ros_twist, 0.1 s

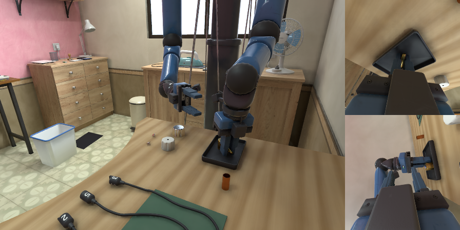R 454 29 126, 66 75 0, 0 0 -100, 48. L 512 146 18, -13 -9 -99, 57 -82 0, 13. Camera 1061 211 348, -85 -37 -38, -40 92 -2

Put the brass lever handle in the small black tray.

right_twist: {linear: {x: 0.000, y: 0.000, z: 0.000}, angular: {x: 0.00, y: 0.00, z: 0.00}}
right_gripper: {position: 0.048}
left_twist: {linear: {x: 0.003, y: 0.000, z: -0.003}, angular: {x: 0.00, y: 0.00, z: 0.00}}
left_gripper: {position: 0.026}
